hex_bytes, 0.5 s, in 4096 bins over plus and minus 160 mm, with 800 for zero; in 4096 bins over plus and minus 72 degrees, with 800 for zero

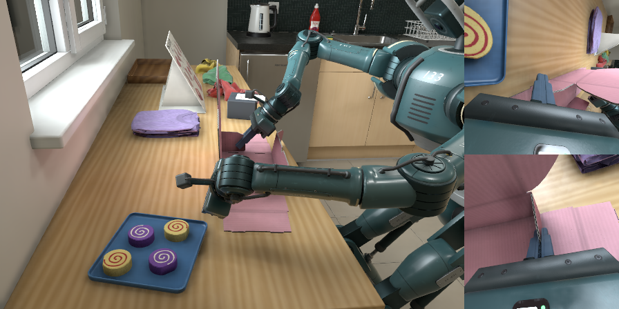R 42 455 1022, -64 77 -2, -4 0 100, 2. L -31 445 698, -25 66 71, 23 -67 70, 0. Base. Camera 488, 2 43 90, 100 -4 0

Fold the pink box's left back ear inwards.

800800800800800800FFF59BA308DC966800800FFF800804801
